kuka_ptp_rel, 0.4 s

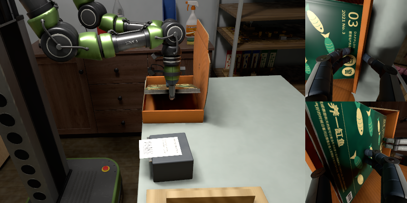R joints -14 13 81 -11 -97 -77, 537 -68 92, 1 48 -88, 1 88 48, 43, tips 0 -33 146, 12 27 147, -12 27 147. L joints -12 14 72 -24 -91 -78, 541 131 41, 0 -28 -96, 1 96 -28, 27, tips 0 23 145, 12 -21 147, -12 -21 147. Torso joints 748. Base. Camera 488 -889 526, -3 86 -51, 100 1 -4

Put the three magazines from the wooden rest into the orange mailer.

R: PTP_REL {A1 7.22, A2 -1.49, A3 -0.81, A4 8.99, A5 4.68, A6 -6.31}
R: GRIP(38.9)
L: PTP_REL {A1 -0.25, A2 0.52, A3 -1.69, A4 -0.01, A5 0.93, A6 0.67}
L: GRIP(28.6)
L: SET_thumb({thumb_x 0.0, thumb_y 0.8, thumb_z -0.4})
L: SET_index({index_x 0.0, index_y -1.9, index_z 0.0})
L: SET_middle({middle_x 0.0, middle_y -1.6, middle_z 0.0})
